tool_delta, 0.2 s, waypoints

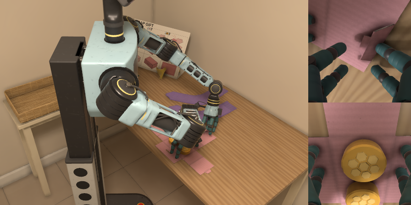R 171 1019 986, 0 100 0, -80 0 -61, 110, tips 19 -63 131, 19 64 131, -19 63 131, -19 -63 131. L 299 1004 1097, -9 93 -37, 50 36 78, 39, tips 18 29 132, 19 -26 132, -19 -25 131, -19 25 131. Base. Camera 1032, 2 61 80, 100 -3 0

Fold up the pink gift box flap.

R501501508500500501485t500502501i500497502m500493502r500503501 L500492492502500499485t502488498i500500500m500499500r500500501 B500500500
